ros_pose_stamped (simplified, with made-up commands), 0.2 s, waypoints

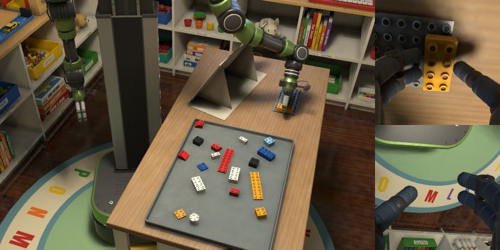R -78 -252 627, 38 8 -92, 90 19 39, 45, tips 0 -32 145, 12 30 147, -12 30 147. L 106 666 811, 0 1 -100, 92 -39 0, 34, tips 0 26 144, 12 -25 145, -12 -25 145. Base. Camera 1577 152 1989, -76 5 -65, 5 100 1
right_pose: {position: {x: -0.0780, y: -0.2519, z: 0.6270}, orientation: {x: 0.619, y: 0.760, z: 0.152, w: 0.125}}
right_gripper: {position: 0.0449}
right_thumb: {thumb_x: 0.0000, thumb_y: -0.0316, thumb_z: 0.1455}
right_index: {index_x: 0.0115, index_y: 0.0303, index_z: 0.1466}
right_middle: {middle_x: -0.0115, middle_y: 0.0303, middle_z: 0.1466}
left_pose: {position: {x: 0.1059, y: 0.6656, z: 0.8111}, orientation: {x: -0.833, y: -0.553, z: -0.004, w: 0.003}}
left_gripper: {position: 0.0343}
left_thumb: {thumb_x: 0.0000, thumb_y: 0.0264, thumb_z: 0.1442}
left_index: {index_x: 0.0115, index_y: -0.0252, index_z: 0.1453}
left_middle: {middle_x: -0.0115, middle_y: -0.0249, middle_z: 0.1449}
base: {forward: 0.0000, left: 0.0000, turn_left: 0.000}

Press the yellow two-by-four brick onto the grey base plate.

right_pose: {position: {x: -0.0780, y: -0.2519, z: 0.6268}, orientation: {x: 0.620, y: 0.759, z: 0.155, w: 0.126}}
right_gripper: {position: 0.0454}
right_thumb: {thumb_x: 0.0000, thumb_y: -0.0325, thumb_z: 0.1452}
right_index: {index_x: 0.0115, index_y: 0.0307, index_z: 0.1467}
right_middle: {middle_x: -0.0115, middle_y: 0.0307, middle_z: 0.1467}
left_pose: {position: {x: 0.1057, y: 0.6659, z: 0.8123}, orientation: {x: -0.833, y: -0.553, z: -0.004, w: 0.007}}
left_gripper: {position: 0.0396}
left_thumb: {thumb_x: 0.0000, thumb_y: 0.0290, thumb_z: 0.1449}
left_index: {index_x: 0.0115, index_y: -0.0282, index_z: 0.1463}
left_middle: {middle_x: -0.0115, middle_y: -0.0279, middle_z: 0.1459}
base: {forward: 0.0005, left: 0.0000, turn_left: 0.000}
